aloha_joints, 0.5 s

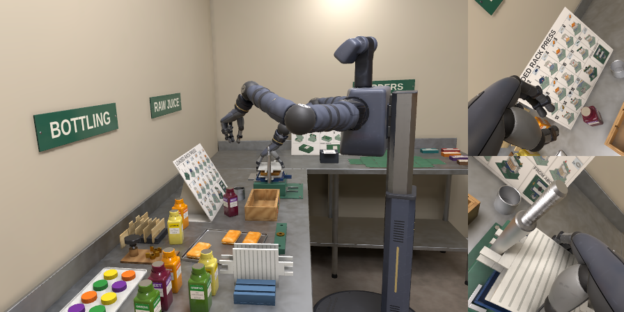R joints 87 36 -105 111 51 -66 72, 509 -96 945, -12 -9 -99, 96 24 -13, 96, tips 15 -19 120, 21 112 120, 3 102 126, -13 109 121, -28 109 99. L joints 102 77 -83 116 84 -71 26, 500 320 1168, 0 0 -100, -97 26 0, 20, tips 15 -29 125, 24 -64 126, 6 -64 125, -10 -41 66, -21 -39 59. Torso joints 758. Base. Camera -156 1631 1414, 44 -87 -21, -90 -44 -5
[1.772, 1.340, -1.453, 2.024, 1.472, -1.242, 0.457, 0.21, 0.015, -0.029, 0.125, 0.024, -0.064, 0.126, 0.006, -0.064, 0.125, -0.010, -0.041, 0.066, -0.021, -0.039, 0.059, 1.512, 0.632, -1.839, 1.944, 0.889, -1.155, 1.252, 1.00, 0.015, -0.019, 0.120, 0.021, 0.112, 0.120, 0.003, 0.102, 0.126, -0.013, 0.109, 0.121, -0.028, 0.109, 0.099, 0.758, 0.000, 0.000, 0.000]

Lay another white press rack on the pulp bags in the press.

[1.770, 1.340, -1.454, 2.022, 1.472, -1.240, 0.455, 0.21, 0.015, -0.029, 0.125, 0.024, -0.064, 0.126, 0.006, -0.064, 0.125, -0.010, -0.041, 0.066, -0.021, -0.040, 0.059, 1.477, 0.648, -1.839, 1.929, 0.870, -1.100, 1.242, 0.99, 0.014, -0.012, 0.121, 0.021, 0.108, 0.121, 0.004, 0.097, 0.126, -0.013, 0.105, 0.122, -0.028, 0.109, 0.099, 0.758, 0.000, 0.000, 0.000]
